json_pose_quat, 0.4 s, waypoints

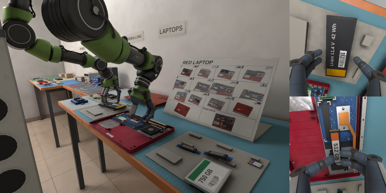R 312 -126 835, 7 -1 -100, 100 2 7, 10, tips 0 -15 129, 12 13 131, -12 13 131. L 372 239 843, -2 -1 -100, 98 19 -2, 79, tips 0 49 146, 12 -47 147, -12 -48 147. Base. Camera -71 -600 1089, 62 75 -24, 76 -65 -5
{"right": {"position": [0.312, -0.126, 0.835], "rotation": [0.028, 0.699, 0.715, 0.019], "gripper": 0.010, "thumb": [0.000, -0.015, 0.129], "index": [0.012, 0.013, 0.131], "middle": [-0.012, 0.013, 0.131]}, "left": {"position": [0.372, 0.239, 0.843], "rotation": [0.005, -0.637, -0.771, 0.009], "gripper": 0.079, "thumb": [0.000, 0.049, 0.146], "index": [0.012, -0.047, 0.147], "middle": [-0.012, -0.048, 0.147]}, "base": [0.000, 0.000, 0.000]}

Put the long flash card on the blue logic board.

{"right": {"position": [0.297, -0.073, 0.822], "rotation": [0.023, 0.702, 0.712, 0.019], "gripper": 0.000, "thumb": [0.000, -0.011, 0.127], "index": [0.012, 0.010, 0.129], "middle": [-0.012, 0.010, 0.129]}, "left": {"gripper": 0.080, "index": [0.012, -0.048, 0.147]}}
